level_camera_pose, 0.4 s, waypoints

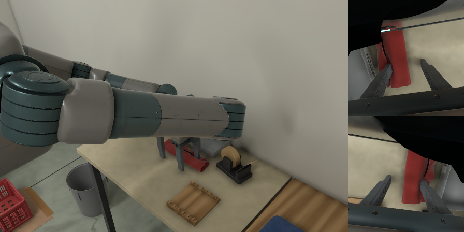R 4 896 945, 0 100 0, 72 0 70, 77. L -69 896 1019, 0 100 0, -72 0 -69, 76. Base. Camera 916, -4 58 81, 100 6 0
R501724486500600500572500570077 L483724505500600500428500431076 B500500500

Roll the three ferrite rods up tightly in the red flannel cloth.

R495724481500600500572500570076 L477724500500600500428500431076
